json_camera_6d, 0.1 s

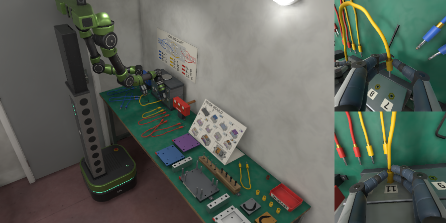R -44 -110 2329, 5 80 60, -54 -48 69, 7, tips 0 -13 143, 12 10 146, -12 12 146. L -210 -162 2428, 33 92 21, -47 -3 88, 8, tips 0 12 144, 12 -13 146, -12 -13 147. Base. Camera 2150, -1 -82 -57
{"right": {"position": [-0.044, -0.110, 2.329], "rotation": [-0.837, 0.360, -0.411, -0.544, -0.482, 0.686], "gripper": 0.007, "thumb": [0.000, -0.013, 0.143], "index": [0.012, 0.010, 0.146], "middle": [-0.012, 0.012, 0.146]}, "left": {"position": [-0.210, -0.162, 2.428], "rotation": [-0.819, 0.391, -0.420, -0.467, -0.030, 0.884], "gripper": 0.008, "thumb": [0.000, 0.012, 0.144], "index": [0.012, -0.013, 0.146], "middle": [-0.012, -0.013, 0.147]}, "base": [0.000, 0.000, 0.000]}

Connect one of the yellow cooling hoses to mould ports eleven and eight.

{"right": {"position": [-0.045, -0.110, 2.329], "rotation": [-0.837, 0.359, -0.413, -0.545, -0.482, 0.686], "gripper": 0.000, "thumb": [0.000, 0.000, 0.137], "index": [0.012, 0.001, 0.141], "middle": [-0.012, 0.002, 0.140]}, "left": {"position": [-0.210, -0.162, 2.427], "rotation": [-0.820, 0.390, -0.419, -0.466, -0.029, 0.884], "gripper": 0.000, "thumb": [0.000, -0.009, 0.134], "index": [0.012, 0.003, 0.139], "middle": [-0.012, 0.006, 0.138]}, "base": [0.000, 0.000, 0.000]}
